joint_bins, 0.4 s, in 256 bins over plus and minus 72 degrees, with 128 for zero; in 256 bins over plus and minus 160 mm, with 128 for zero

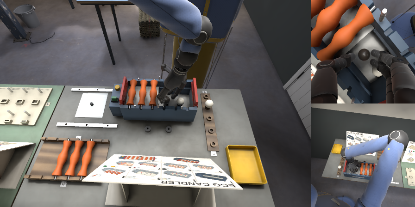R joints 114 6 -122 126 -67 4 50, 543 -11 904, 8 -22 -97, -88 43 -17, 42, tips 0 -33 176, 15 31 178, -15 32 178. Torso joints 691. Base. Camera 1013 112 1570, -52 -20 -83, -34 94 -2

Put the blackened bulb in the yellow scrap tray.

126 127 126 127 127 126 128 70 128 128 128 128 128 128 128 128 128 128 128 128 128
